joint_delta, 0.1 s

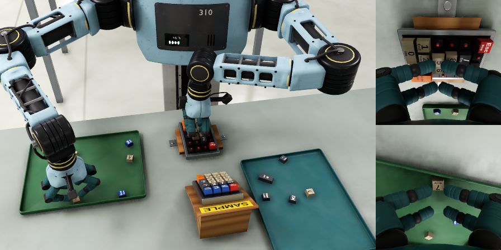R joints 83 54 -90 92 87 -89 103, 498 -285 11, -6 -3 -100, 42 -91 0, 14, tips 19 -15 109, 19 15 109, -19 15 109, -19 -15 109. L joints 88 25 -95 128 -97 82 114, 295 7 30, 1 -8 -100, 98 18 0, 6, tips 19 10 109, 19 -11 109, -19 -8 108, -19 8 108. Torso joints 656. Base. Camera 1044 -3 781, -72 -1 -70, -1 100 0

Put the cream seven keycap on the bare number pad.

R493498498497496508494501t500500499i500500500m500500500r500500499 L496500494499492496501494t500498499i500503498m500500500r500500500 B500500500
